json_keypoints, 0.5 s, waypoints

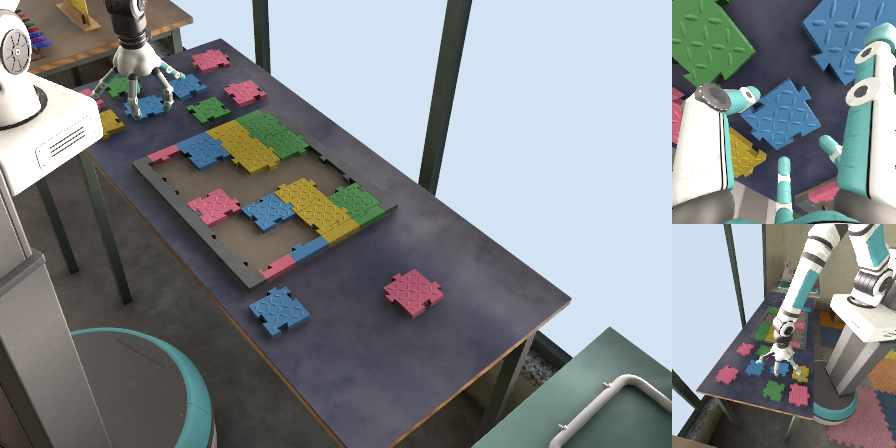R 523 139 35, 0 0 -100, -46 -89 0, 97, tips 0 -57 147, 111 -36 131, 33 46 147, -33 46 146, -112 -37 129. Base. Camera -422 -890 938, 63 33 -70, 49 -87 3
{"arm": {"points": [523.8, 139.1, 154.8, 550.2, 191.1, 34.7, 496.4, 87.2, 34.9], "thumb": [0.0, -56.6, 146.7], "index": [110.5, -35.7, 131.4], "middle": [33.4, 45.6, 146.8], "ring": [-33.1, 45.7, 146.3], "little": [-112.3, -36.5, 129.2]}, "base": [0.0, 0.0, 0.000]}

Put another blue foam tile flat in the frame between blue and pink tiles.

{"arm": {"points": [523.2, 138.8, 137.5, 547.5, 186.5, 17.5, 498.5, 91.6, 17.4], "thumb": [0.0, -51.6, 146.7], "index": [112.5, -36.6, 129.4], "middle": [30.3, 41.6, 146.9], "ring": [-30.1, 41.7, 146.3], "little": [-111.5, -36.1, 130.1]}, "base": [0.0, -0.1, 0.000]}
